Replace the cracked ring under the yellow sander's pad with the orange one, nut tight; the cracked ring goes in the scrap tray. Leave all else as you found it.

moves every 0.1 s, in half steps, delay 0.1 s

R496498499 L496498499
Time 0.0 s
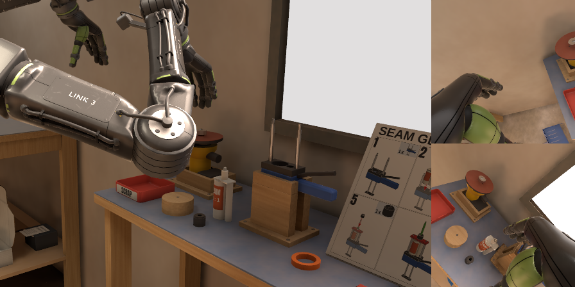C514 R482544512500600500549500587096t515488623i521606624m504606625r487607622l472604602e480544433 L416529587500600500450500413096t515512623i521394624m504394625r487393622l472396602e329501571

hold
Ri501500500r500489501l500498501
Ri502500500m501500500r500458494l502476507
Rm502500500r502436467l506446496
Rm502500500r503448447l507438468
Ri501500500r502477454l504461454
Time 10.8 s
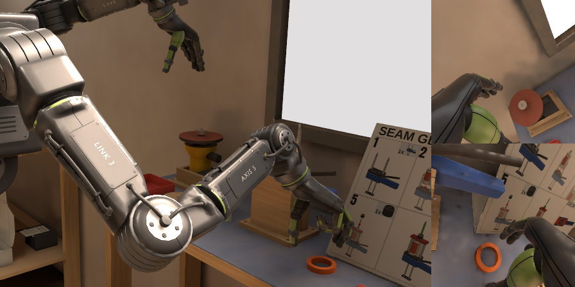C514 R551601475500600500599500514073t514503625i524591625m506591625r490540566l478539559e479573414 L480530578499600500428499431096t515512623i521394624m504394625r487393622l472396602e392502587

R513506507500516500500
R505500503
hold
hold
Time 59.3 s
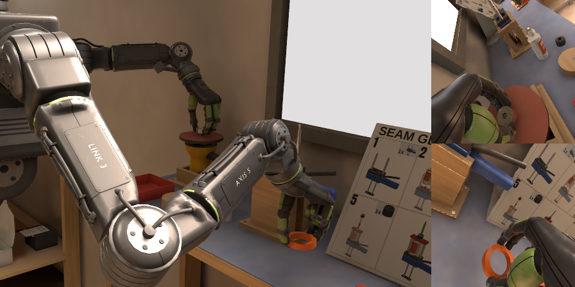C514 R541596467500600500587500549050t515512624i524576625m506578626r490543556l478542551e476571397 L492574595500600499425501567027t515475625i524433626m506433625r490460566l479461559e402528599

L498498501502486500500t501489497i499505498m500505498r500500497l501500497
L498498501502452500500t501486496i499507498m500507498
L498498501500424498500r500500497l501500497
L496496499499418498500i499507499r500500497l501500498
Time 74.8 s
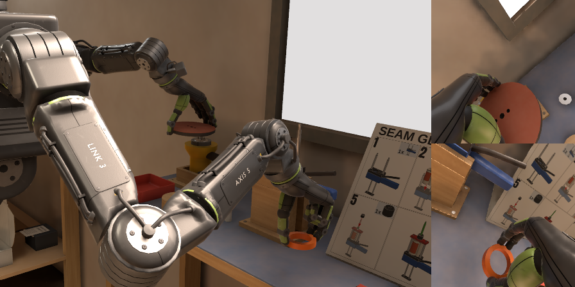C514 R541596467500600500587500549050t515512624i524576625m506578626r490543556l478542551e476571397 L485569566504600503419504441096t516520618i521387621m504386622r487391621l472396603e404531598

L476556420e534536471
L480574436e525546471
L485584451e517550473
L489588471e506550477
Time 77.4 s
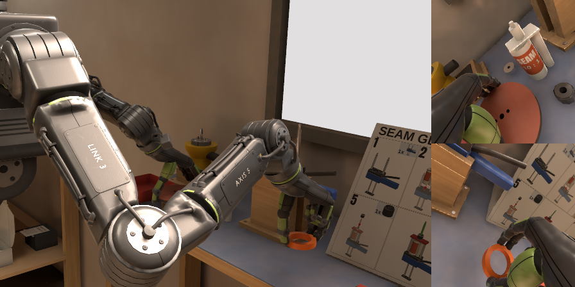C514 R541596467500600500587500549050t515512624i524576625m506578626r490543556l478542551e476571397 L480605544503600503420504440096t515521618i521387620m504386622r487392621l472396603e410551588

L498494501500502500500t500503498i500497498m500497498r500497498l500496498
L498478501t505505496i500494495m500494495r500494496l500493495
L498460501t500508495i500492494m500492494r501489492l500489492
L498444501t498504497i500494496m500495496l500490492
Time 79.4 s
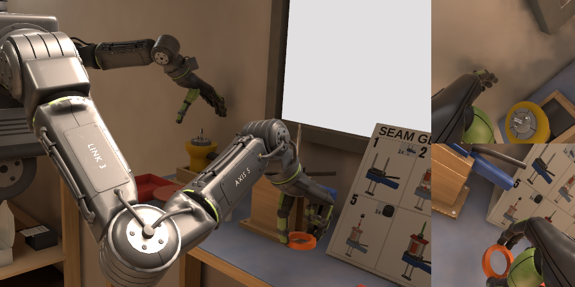C514 R541596467500600500587500549050t515512624i524576625m506578626r490543556l478542551e476571397 L492568596503600502419504441096t514527614i521379614m504378616r487378612l472383592e396529602

L498498500
Li500500501
Lt501499501i500502502m500501500r500501501
Lt501495504i501507506m501505503r499518504l500507505
Lt502490507i502512508m501510506r501563495l503540514
Lt501487508i502513508m502513509r502576469l506570496
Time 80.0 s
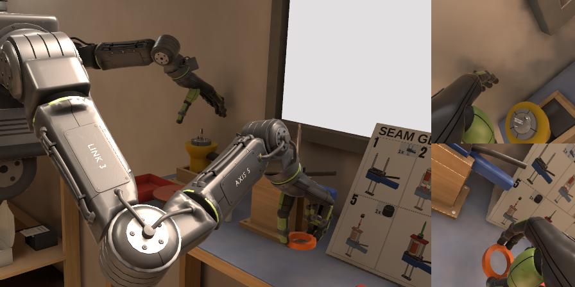C514 R541596467500600500587500549050t515512624i524576625m506578626r490543556l478542551e476571397 L492567596503600503419504441096t515526615i522381616m504380616r487382614l472385594e396529602

Lm501511507r503558452l507568464
Lr502523459l503538454
Ll502509469
Ll501500493
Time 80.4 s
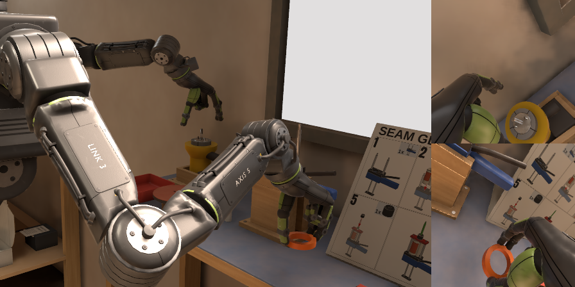C514 R541596467500600500587500549050t515512624i524576625m506578626r490543556l478542551e476571397 L492568595503600503419504441096t516513623i524394624m506393625r490459573l478462571e396529602

Lt499489502i500505502m500506500r500500498l501499497
L498508501498500501500t499484501i500512501m500512499
L498520501m500511500
L498524500498500501500t500496500i500510500m501510500l500500499
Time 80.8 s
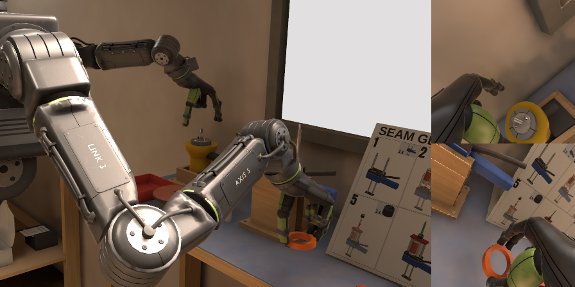C514 R541596467500600500587500549050t515512624i524576625m506578626r490543556l478542551e476571397 L492568596502600502419503441089t515504625i523400626m506399625r490460567l479461561e396529602

L498524500499502504500t500498500i500503499
Rt501515499m499493498 L498524501499502504500t500496500i501500500m500501500e502502499
L498522500t500491500i500501500m500501500r500500498l500500498
L498522500t501500500m500501500r500500499l500501500
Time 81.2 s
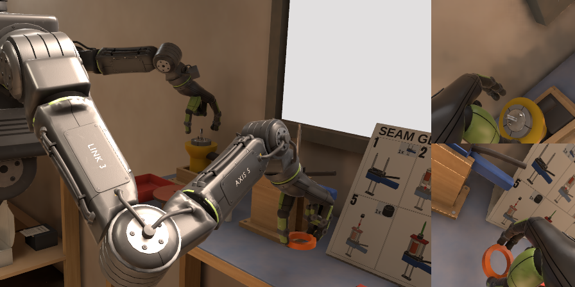C514 R541596467500600500587500549050t515512624i524576625m506577625r490543556l478542551e476571397 L492574596500600501419500442073t515497624i524408625m507409625r490460566l479461560e397531601

L496524499t500503500
L496524501i500501500r500500501l500500501
L498522501t500494500i500505500m500506500
L498512501500498500500t500488500i500511500m500512500
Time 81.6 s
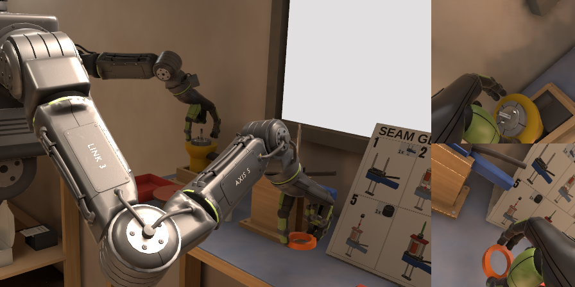C514 R541596467500600500587500549050t515512625i524576625m505577625r490543556l478542551e476571397 L492580595500600501419500442072t515496624i523409626m507409625r490460565l479461560e397533601

Lt500488500i500511500m500512500
Lt500490500i500511500m500511500
Lt500499500i500499500m500499500l501500499
Lt500494500i500499500m500500499r500500498l501500498
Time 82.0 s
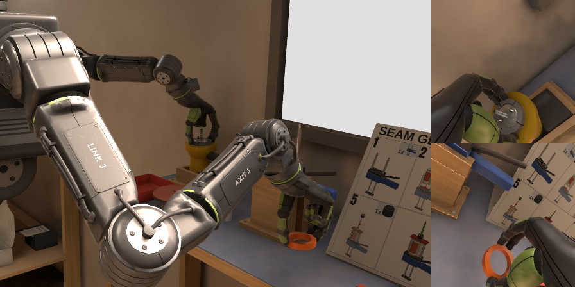C514 R541596467500600500587500549050t515512625i524576625m505577625r490543556l478542551e476571397 L492581596500600501419500441052t515487625i524420626m507420626r490460566l478461560e397534601

Lt501489499i500500499m500502499r500500497l501500497
L498494500t501490499i500503500m500504499
L498480500t501488499i500506500m500507499r500500497l501500497
Rt500514499 L498462500i499507500m500508499r500500497
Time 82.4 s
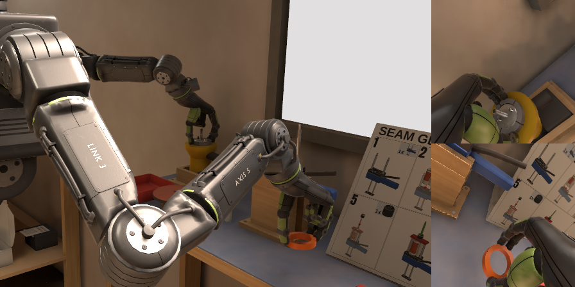C514 R541596467500600500587500549050t515512625i524576625m505577625r490543556l478542551e476571397 L491581596500600501419500441052t515486625i524419625m506419625r490460563l479461557e397534601

L498454500l500500498
L498452500t501488498r500500497l500500498
L496444499498504500500l500500498
L486440497500510500500
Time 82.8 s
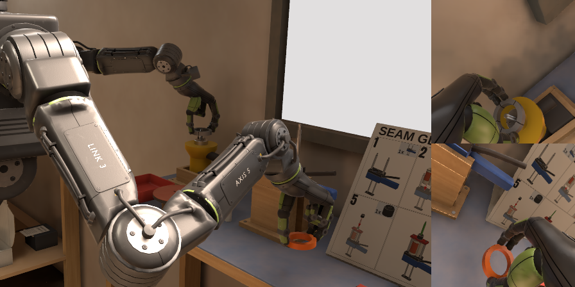C514 R541596467500600500587500549050t515511625i524576625m505577625r490543556l478542551e476571397 L492573595500600501419500441051t515486625i523420626m506420625r490460560l479461555e397530601

L456466485500516500500i500505499r500499498l500499498e466482514
L426498472500520500500e433498521
L411516458500520500500e421506520
L407520449498518500500t500488499r500499499l500499499
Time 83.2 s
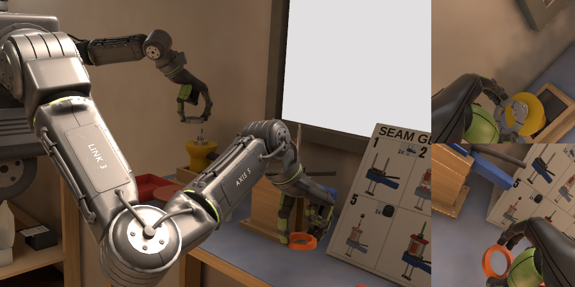C514 R541596467500600500587500549050t515511625i524576625m505577625r490543556l478542551e476571397 L483566592500600501413500450051t515486624i524420625m507420625r490460558l479460552e389527604

L410528446498518501500
L416538447500520502500
L427558454500522502500r499499499l500499499
L439576463500524502500
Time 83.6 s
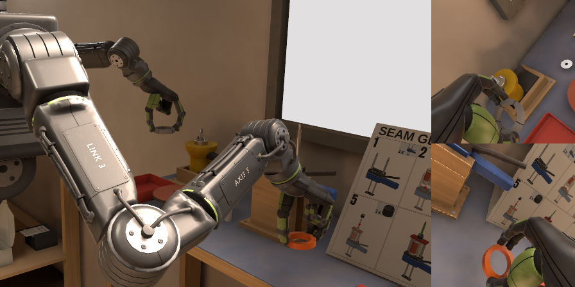C514 R541595467500600500587500549050t515511625i524576625m505577625r490543556l478542551e476571397 L464572581500600501407501463051t515486624i524420625m507420625r490459557l478459551e373530606

L459588476498522500500
L477588486498518500500e473526493
L487574493500512500500e489518495
L495552497500508500500
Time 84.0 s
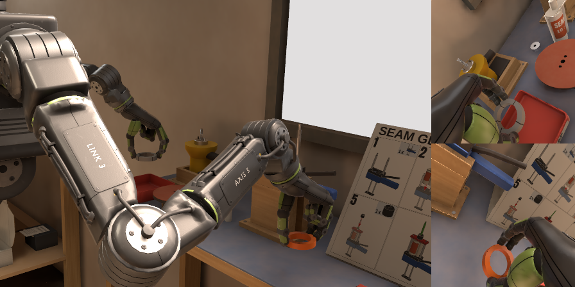C514 R541595467500600500587499549050t515511625i524576625m505577625r490543556l478542551e476571397 L455590575500600500402500479051t515486624i524420625m507420625r490458556l478458551e363536605

L496526499500504500500
L498506500500502500500
hold
hold
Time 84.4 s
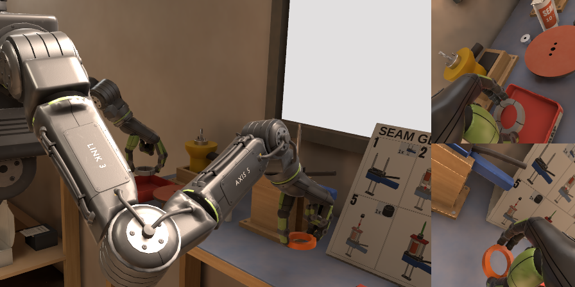C514 R541596467500600500587500549050t515511625i524576625m505577625r490543556l478542551e476571397 L454598574500600500401500483051t515486624i524420625m507420625r490458556l478458551e362538605

L503518503
L507536504
Rt500515498m501494499 L505546503
L501546502
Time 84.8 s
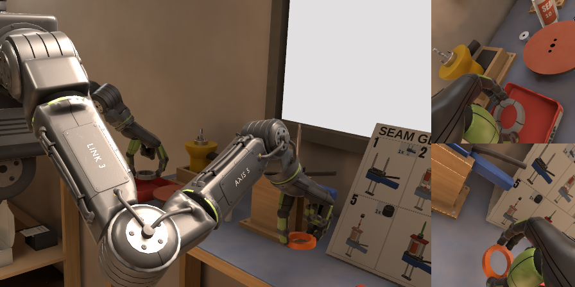C514 R541596467500600500587500549050t515511625i524576625m505577625r490543556l478542551e476571397 L455602575500600500401500483051t515486624i524420625m507420625r490458556l478458551e363540604

L498540500
L497530497
L498514500
hold
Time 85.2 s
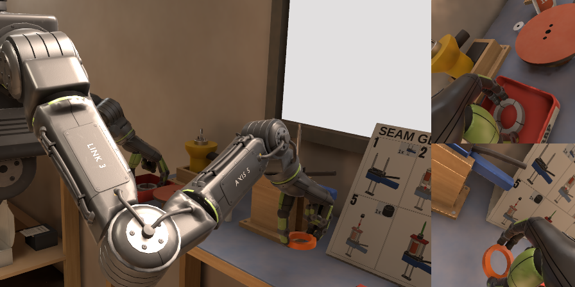C514 R541596467500600500587500549050t514512624i524576625m506578626r490543556l478542551e476571397 L456611575500600500401500483051t515486624i524420625m507420625r490458556l478458551e364544603

L498500501
hold
R495496503 Lt501490499i499504500m500505499r500499500
R481490518500496500500 Lt500497500i500501500m500502500
R466484537500494500500 L498500500500498500500t500501500i500499500m500499500r500501500
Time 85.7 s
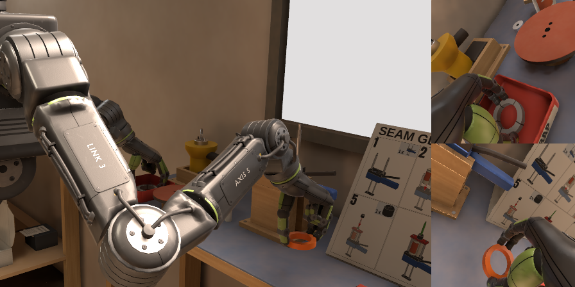C514 R541595467500600500587500549050t514512624i524576625m506578626r490543556l478542551e476571397 L456611575500600500401500483051t515486624i524420625m507421625r490458556l478458551e364544603

R450478554500492500500 Lt500503500i500497500m500497500r500501500
R439472568500488500500 L498496500500502500500t500505500i500495500m500495500
R431470574500486500500 L498480500t500505500i500495500m500494500r500500503l500502504
R431468574500486500500t502514499 L498464500i500497500m500495500r500501504l500501503
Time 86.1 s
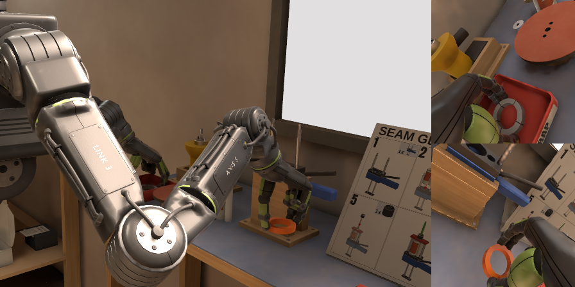C514 R531591478500600500584499555050t514512624i524576625m506578626r490543556l478542551e478573402 L456611575500600500401500483057t515489624i524417625m507418625r490458556l478458551e364544603

R431468574500486500500 L498456500500498500500t500501500m500498500r500501508l501502506
R431470574500486500500 L498458500500494500500
R433470574500488502500 L500464500500486500500l500500503
R436470577500488502500 L499470498500476500500r500500502l500500502
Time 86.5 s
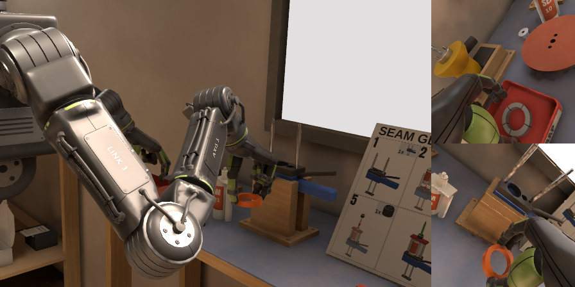C514 R516585495501600500577499563050t515512624i524576625m506578626r490543556l478542551e483576415 L456603575500600500402500481063t515492624i524414625m507414625r490460563l479461556e363541604

R441470583500486500500 L499470498500468500500r500500502l500500502
R448470586500486500500 L499470498500464500500e522500501
R458470591500486500500 L500472498500464500500
R465470594502486500500 L500476498500466500500
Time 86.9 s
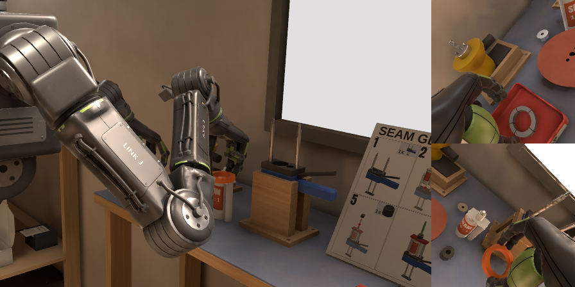C514 R503578513500600500571500571050t515512625i524576625m506578626r490543556l478542551e487577436 L456597575500600500408500460063t515492624i524414625m507414625r490460566l478461559e366541604

R473472596502486500500 L499480498500474500500
R481474598500486500500 L499486498502482500500
R487474598500486500500e511460581 L500492498502490500500
R491474599502486500500e528440564
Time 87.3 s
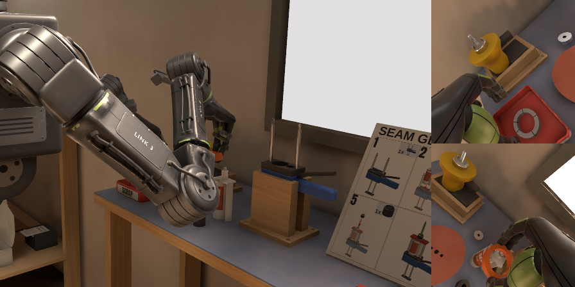C514 R497573535500600500563500578050t515512625i524576625m506578626r490543556l478542551e489572457 L456593575500600500419500442063t515492624i524414625m507414625r490460566l478461559e371542604

R493474599502488500500e536424556
R495474599502488500500e532416555
R495474598504488501500e514424561
R495474598504488501500e492442568
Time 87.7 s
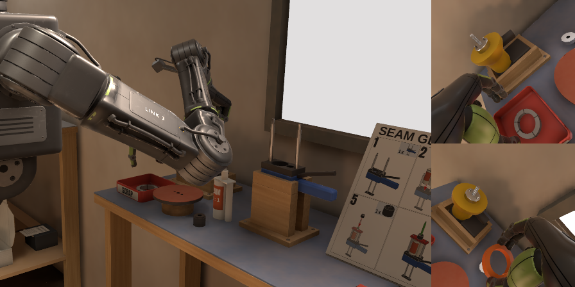C514 R494568557500600499554501584050t515512625i524576625m506578626r490543556l478542551e495557472 L456593575500600500420500441063t515492624i524414625m507414625r490460566l478461559e372542603

R493474599504488501500
R492478601504488501500e472442574
R495490599502486500500e474428566 L499496498
R497506592502484500500e471428559
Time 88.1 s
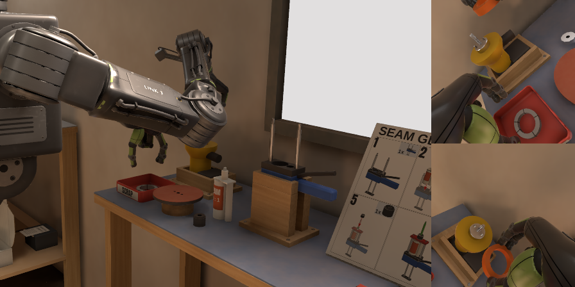C514 R492563580500600499546501589050t515512625i524576625m506578626r490543556l478542551e491543488 L456593575500600500419500441063t515492624i524414625m507414625r490460566l478461559e372542603

R499528566504486501500e477456536
R500548533504488499500e490484514
R504552511e498500500
R504542499504498501500e503506497
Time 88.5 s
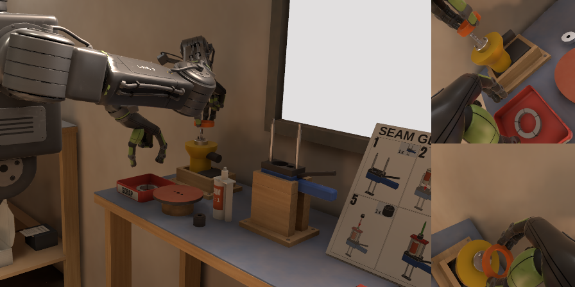C514 R491569596500600499536501593050t515512625i524576625m506578626r490543556l478542551e486533497 L455593576500600500419500441063t515492624i524414625m507414625r490460566l478461559e372542604

R501524496e503504497
hold
hold
hold
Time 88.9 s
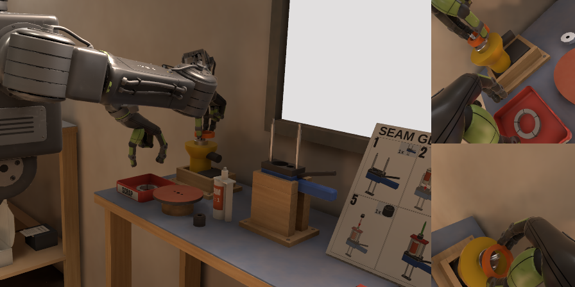C514 R491575596500600500535500594050t515512625i524576625m506578626r490543556l478542551e487533496 L456593575500600500419500441063t515492624i524414625m507414625r490460566l478461559e372542603

hold
R501498496
R501498494 L501498496
R504498493 L501498494
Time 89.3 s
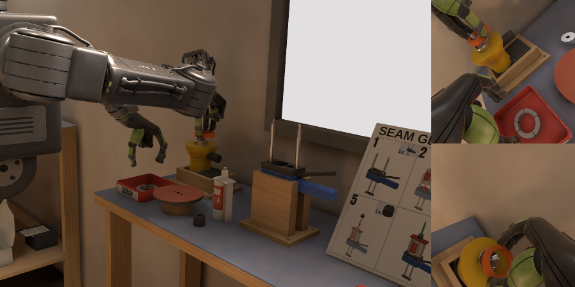C514 R492575596500600500535500594050t515512625i524576625m506578626r490543556l478542551e487533496 L456593575500600500419500441063t515492624i524414625m507414625r490460566l478461559e372542603

L501498494
hold
hold
hold
R496498499
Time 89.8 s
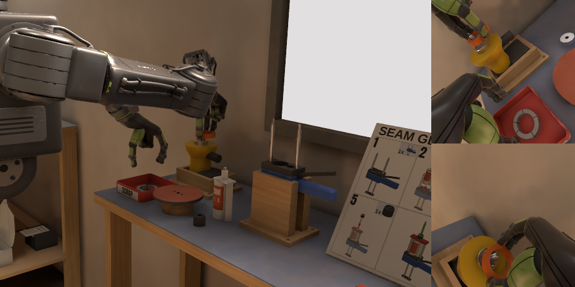C514 R492575596500600500535500594050t515512625i524576625m506578626r490543556l478542551e487533495 L456593575500600500419500441063t515492624i524414625m507414625r490460566l478461559e372543603

R491498502
R489496504e494490509
R489496502e496488507
R491496502e496486507
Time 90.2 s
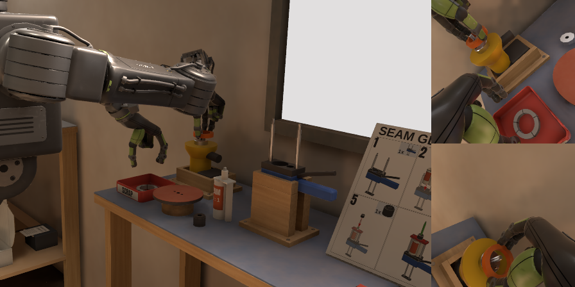C514 R490575597500600500535500594050t515512625i524576625m506578626r490543556l478542551e487533496 L456593575500600500419500441063t515492624i524414625m507414625r490460566l478461559e372543603

R491498502
R496502499
R499506498e497496503
R501508496e500492502
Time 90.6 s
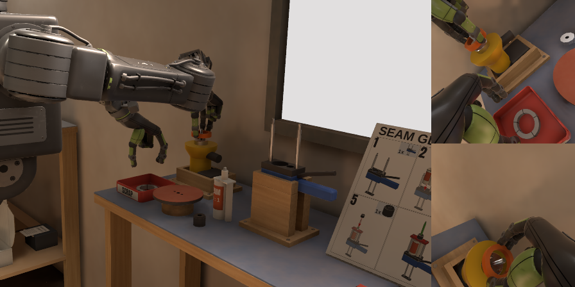C514 R489576597500600500535500594050t515512625i524576625m506578626r490543556l478542551e486531497 L456593575500600500419500441063t515492624i524414625m507414625r490460566l478461559e372543603

R501506496e500494502
R499508496e499494504
R499508498e497496503
R500506498e497494505
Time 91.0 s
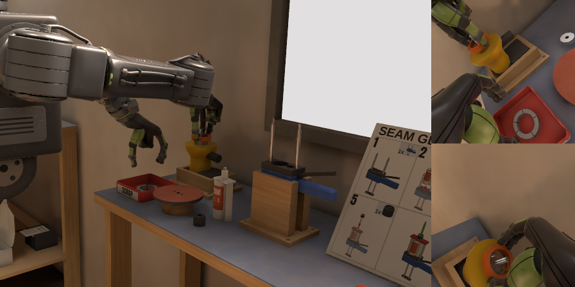C514 R489579597500600500535500594050t515512625i524576625m506578626r490543556l478542551e487529497 L456593575500600500419500441063t515492624i524414625m507414625r490460566l478461559e372543603

R499508496
R499506496
R501508496
R500508498
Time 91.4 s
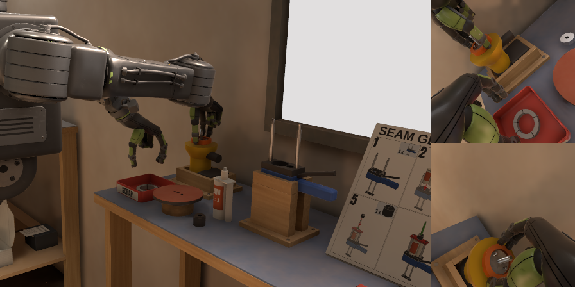C514 R489581597500600500535500594050t515511625i524576625m506577626r490543556l478542551e487529497 L456593575500600500419500441063t515492624i524414625m507414625r490460566l478461559e372543603

R499508498
R499508496
R499498498
hold
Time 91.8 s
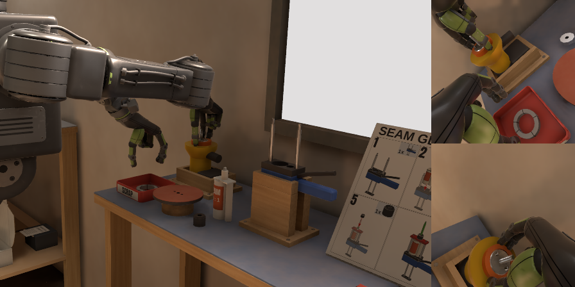C514 R489582597500600500535500594050t515511625i524576625m506577625r490543556l478542551e486530497 L456593575500600500419500441063t515492624i524414625m507414625r490460566l478461559e372543603

hold
R499498496
hold
hold
Rt500513499i500494499
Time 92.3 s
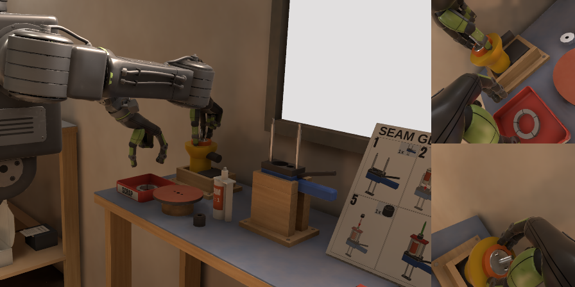C514 R489582597500600500535500594050t515511625i524576625m506577625r490543556l478542551e486530497 L456593575500600500419500441063t515492624i524414625m507414625r490460566l478461559e372543603

Rt500506500i500497500m500498500
Rt500499500i500501500m500501500
R499494496t500497500i500503500m500503500
R499480496t500496500i500505500m500504500
R499462498t500491500i500513500m500512500r500498502l500499501
R499452498t500494500i500511500m500510500r500498506l501498505
R499450496t500498500r500499505l500498503
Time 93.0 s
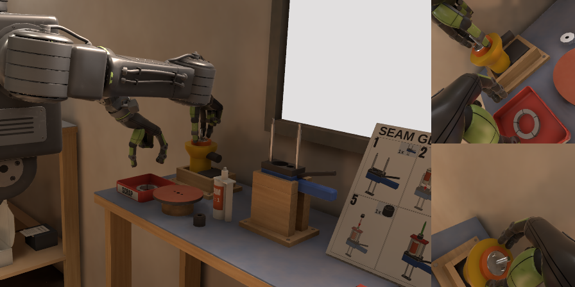C514 R489578597500600500535500594061t515506625i524582626m506583626r490542556l478542551e487528497 L456593575500600500419500441063t515492624i524414625m507414625r490460566l478461559e372543603

R502450484500504500500r500500503l501498505e512466493
R506450468500508500500r500500505l500500503
R513462437500508500500
R518474408500508500500r500500504l501500502
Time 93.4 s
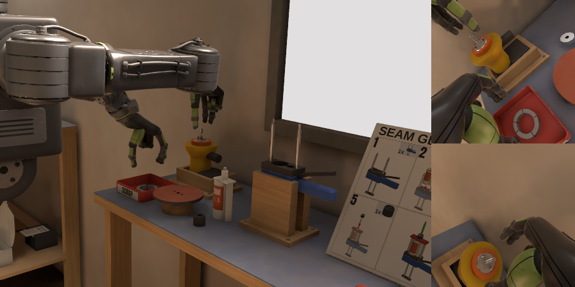C514 R490568594500600500538500593071t515504625i524589625m506590626r490541562l478539556e490522494 L456593575500600500419500441063t515492624i524414625m507414625r490460566l478461559e372543604

R524488393500510500500l501500502
R525496389500510502500r500500501e555500408
R523502388500510502500l500500501e547500406
R522502390498508500500l500499501e540496403
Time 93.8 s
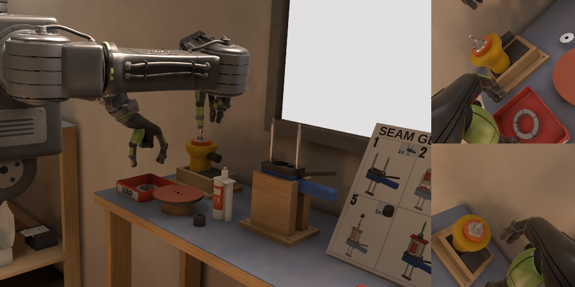C514 R495564573500600501544499590071t515504625i524589625m506590626r490541566l479540559e504521475 L456593575500600500419500441063t515492624i524414625m507414625r490460566l478461559e372543603

R523502388498508501500
R522496390500510502500
R524500391498510501500
R527502389498510501500 L501498494
